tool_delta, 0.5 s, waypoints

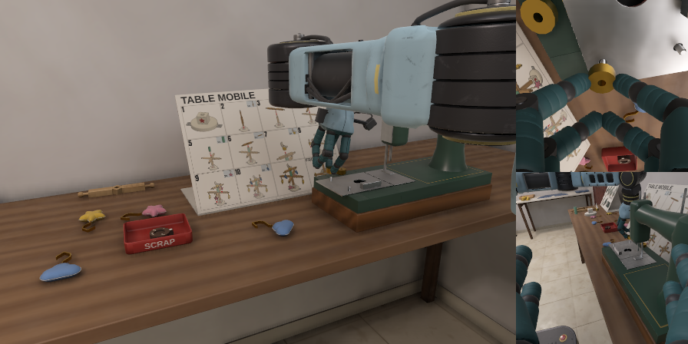R 631 105 782, -99 7 -14, -14 9 99, 112, tips 19 -66 131, 19 66 131, -19 66 131, -19 -66 131. L 146 257 817, -25 97 -4, 17 0 -99, 17, tips 18 16 130, 19 -17 130, -19 -6 127, -19 6 127. Camera 370, -1 31 95, 100 2 0

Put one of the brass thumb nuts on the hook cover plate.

R500500500500500500500 L510516497465499366485t500488496i500518492m500507497r500493497
